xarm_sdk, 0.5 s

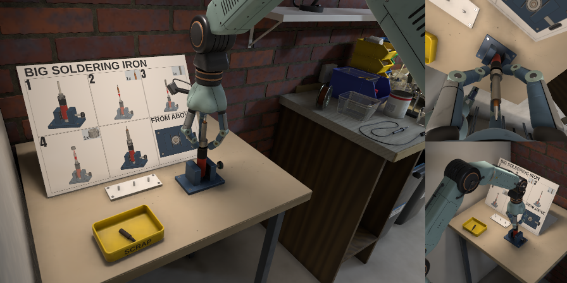R 551 60 123, 0 0 -100, 18 -98 0, 27, tips 0 -21 146, 20 10 147, -20 9 146. Base. Camera -31 351 491, 76 -42 -49, -43 -90 9
arm.set_servo_cartesian([550.6, 59.9, 123.4, -179.8, 0.0, 10.3])
arm.set_gripper_position(162)
arm.move_thumb(0.0, -20.9, 146.4)
arm.move_index(19.8, 10.2, 146.6)
arm.move_middle(-19.7, 8.6, 146.4)
base.move(0.0, 0.0, 0.0)

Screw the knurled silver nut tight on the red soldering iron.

arm.set_servo_cartesian([550.7, 59.9, 123.6, -179.5, 0.0, 56.6])
arm.set_gripper_position(171)
arm.move_thumb(0.0, -22.2, 146.4)
arm.move_index(19.8, 10.8, 146.6)
arm.move_middle(-19.8, 11.0, 146.4)
base.move(-0.1, 0.0, 0.0)
